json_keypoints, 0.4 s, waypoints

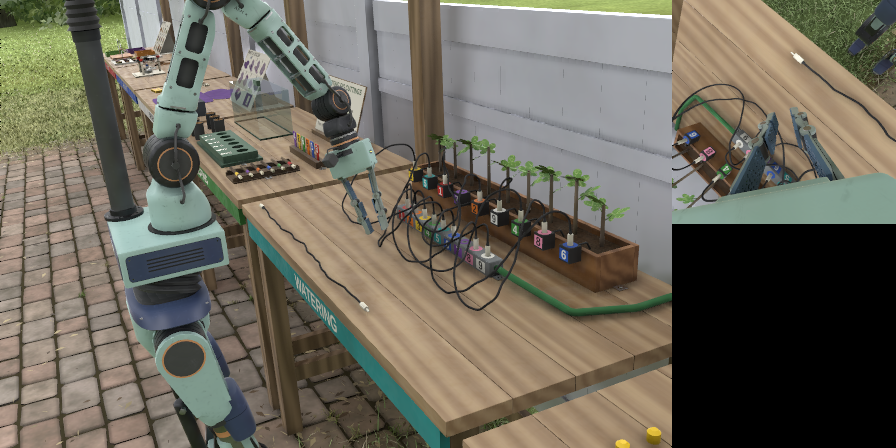R 432 -131 1020, 16 -31 -94, -77 55 -32, 24. Base. Camera -160 -1485 1595, 32 87 -36, 92 -38 -9
{"arm": {"points": [413.1, -93.4, 1132.3, 449.3, -143.4, 1027.0, 415.0, -118.8, 1013.0]}, "base": [0.0, 0.0, 0.000]}

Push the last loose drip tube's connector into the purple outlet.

{"arm": {"points": [375.6, -63.0, 1085.4, 400.4, -132.4, 988.1, 358.1, -121.5, 979.7]}}
